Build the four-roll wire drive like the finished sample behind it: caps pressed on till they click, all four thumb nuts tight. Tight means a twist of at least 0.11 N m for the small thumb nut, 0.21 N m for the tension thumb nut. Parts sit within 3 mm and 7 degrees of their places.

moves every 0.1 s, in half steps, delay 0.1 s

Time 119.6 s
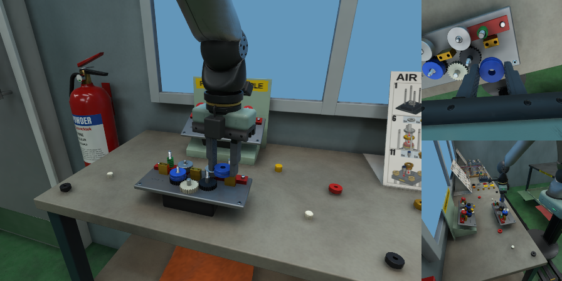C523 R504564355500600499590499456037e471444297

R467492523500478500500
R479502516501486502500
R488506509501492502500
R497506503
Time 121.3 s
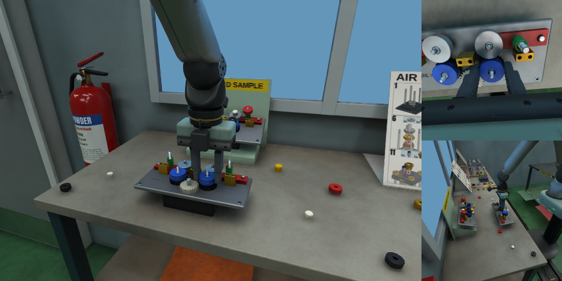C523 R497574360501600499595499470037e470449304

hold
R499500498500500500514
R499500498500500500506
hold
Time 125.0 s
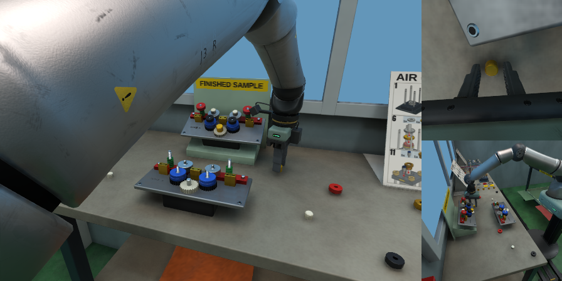C523 R547588397500600500553500585034e508490325

hold
hold
R500500500500500500481
R500500500
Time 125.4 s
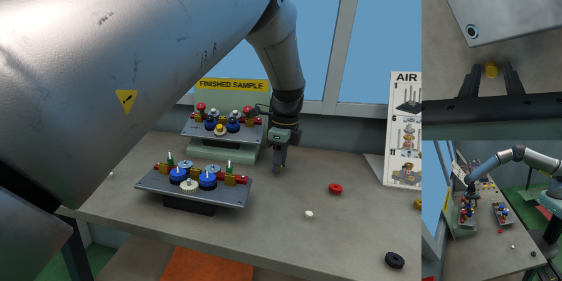C523 R547589397500600500553500585034e508490325

hold
hold
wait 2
R500488500
R500472500
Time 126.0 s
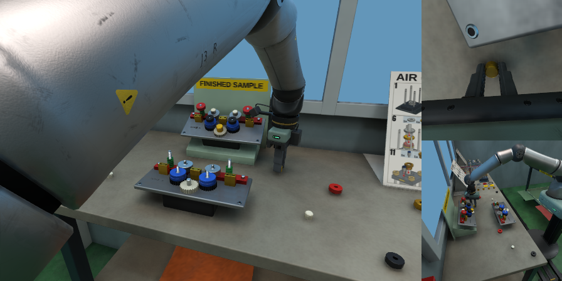C523 R547589397500600500553500585019e508490325

R495450495
R485436489500498500500
R463436477500494500500
R441446462500492500500
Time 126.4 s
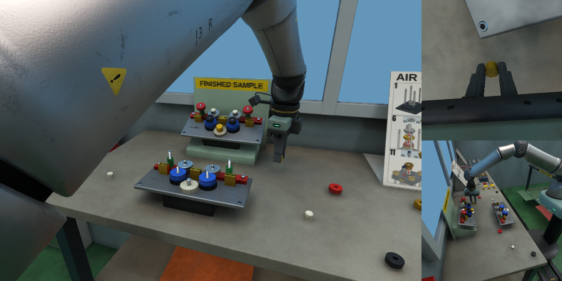C523 R545579396500600500553500585019e506483323

R427458451500492500500
R422468448498492501500
R419472449498490501500
R418472447498490501500
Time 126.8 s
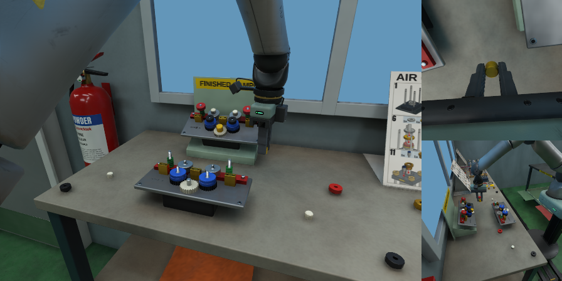C523 R530569386500600501547499588019e498465314

R420474444498490501500e452442457
R420474446499490502500e454448456
R421474448499490502500
R421474448500490500500
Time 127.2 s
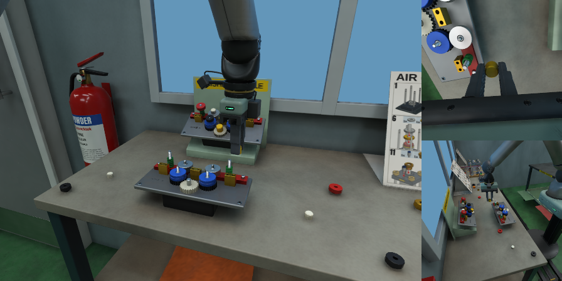C523 R512563374500600500540500592019e487452304

R421476448500490500500
R425480451498492501500
R438494460498492501500
R453506469498494501500
